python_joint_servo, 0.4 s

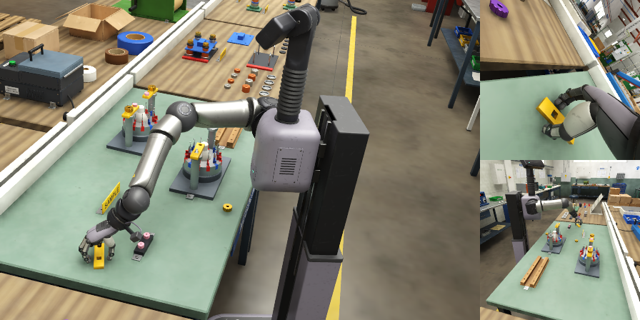R joints 97 -12 58 68 -111 -54 89, 542 187 13, 0 0 -100, 99 11 0, 40, tips 12 13 105, 19 66 105, 6 65 105, -8 33 55. Torso joints 775. Base. Camera 372 1288 1000, -14 -85 -51, -99 9 11
arm.servo_j([1.695, -0.202, 1.008, 1.180, -1.944, -0.939, 1.549])
arm.gripper.move(0.040)
arm.move_thumb(0.012, 0.013, 0.105)
arm.move_index(0.019, 0.066, 0.105)
arm.move_middle(0.006, 0.065, 0.105)
arm.move_ring(-0.008, 0.033, 0.055)
torso.move(0.775)
base.move(0.000, 0.000, 0.000)

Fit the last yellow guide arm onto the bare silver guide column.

arm.servo_j([1.696, -0.202, 1.009, 1.181, -1.944, -0.939, 1.550])
arm.gripper.move(0.028)
arm.move_thumb(0.012, 0.019, 0.105)
arm.move_index(0.019, 0.061, 0.105)
arm.move_middle(0.005, 0.060, 0.105)
arm.move_ring(-0.008, 0.033, 0.054)
